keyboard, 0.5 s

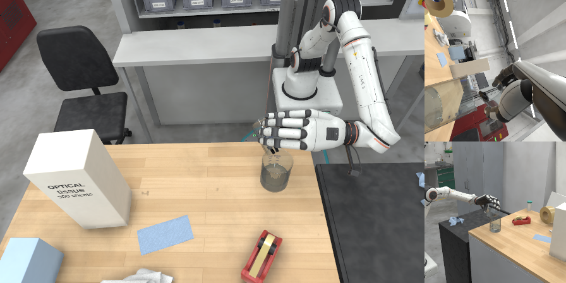R 126 665 526, -83 38 41, -55 -67 -50, 66, tips 21 23 176, 30 109 178, 5 111 178, -18 106 172, -38 123 156. Camera 846, -6 79 62, 100 7 0

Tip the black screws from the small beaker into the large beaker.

> d4 r1 s9 i8 j3 x15
